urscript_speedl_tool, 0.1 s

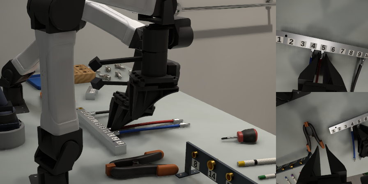R -3 359 983, -2 100 -1, -30 0 95, 21. L -62 456 1141, -26 96 -10, -47 -4 88, 19. Camera 1278, 1 30 95, 100 -2 0

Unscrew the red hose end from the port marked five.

speedl(in_tool([0.000, 0.000, 0.000, 0.00, 0.00, 0.00]), a=5) # right
rq_move(184) # right
speedl(in_tool([0.014, -0.014, 0.035, 0.70, 0.03, 0.25]), a=5) # left
rq_move(169) # left
